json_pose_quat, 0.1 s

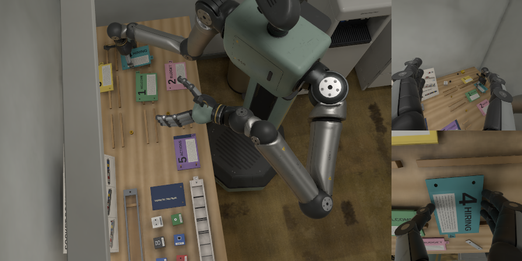R 220 -631 27, -10 8 -99, -61 -79 0, 91, tips 0 -53 145, 23 55 146, 0 56 146, -23 56 146. L 423 -108 622, 31 -92 -24, -94 -33 4, 126, tips 0 76 145, 23 -74 147, 0 -74 147, -23 -74 147. Base. Camera 744 287 1758, -24 -23 -94, -67 74 -1
{"right": {"position": [0.220, -0.631, 0.027], "rotation": [0.020, -0.944, 0.324, 0.061], "gripper": 0.091, "thumb": [0.000, -0.053, 0.145], "index": [0.023, 0.055, 0.146], "middle": [0.000, 0.056, 0.146], "ring": [-0.023, 0.056, 0.146]}, "left": {"position": [0.423, -0.108, 0.622], "rotation": [0.370, 0.650, -0.445, 0.493], "gripper": 0.126, "thumb": [0.000, 0.076, 0.145], "index": [0.023, -0.074, 0.147], "middle": [0.000, -0.074, 0.147], "ring": [-0.023, -0.074, 0.147]}, "base": [0.000, 0.000, 0.000]}

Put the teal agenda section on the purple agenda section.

{"right": {"position": [0.219, -0.631, 0.026], "rotation": [0.019, -0.944, 0.324, 0.063], "gripper": 0.072, "thumb": [0.000, -0.044, 0.145], "index": [0.023, 0.055, 0.147], "middle": [0.000, 0.055, 0.146], "ring": [-0.023, 0.055, 0.146]}}
